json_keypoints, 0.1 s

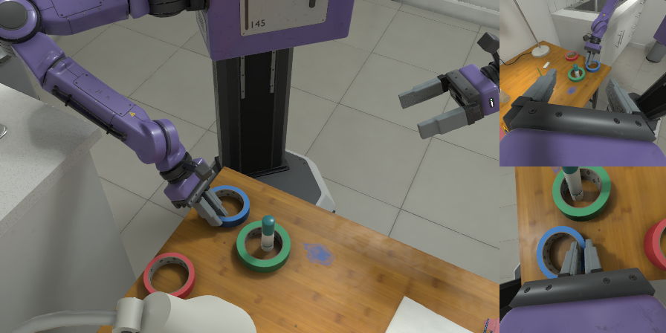R 433 -236 24, 42 44 -80, 72 -69 0, 14. L 500 113 287, -11 -92 -38, -94 21 -25, 94. Camera 1023 -336 887, -62 18 -76, 28 96 0
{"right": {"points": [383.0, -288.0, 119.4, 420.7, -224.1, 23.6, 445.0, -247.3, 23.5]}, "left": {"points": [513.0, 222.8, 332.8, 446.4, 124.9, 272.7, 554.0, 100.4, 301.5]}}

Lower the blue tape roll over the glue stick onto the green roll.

{"right": {"points": [383.1, -288.1, 137.2, 425.7, -228.8, 41.4, 440.3, -242.7, 41.4]}, "left": {"points": [512.8, 222.9, 333.0, 446.3, 124.9, 272.8, 553.8, 100.5, 301.6]}}
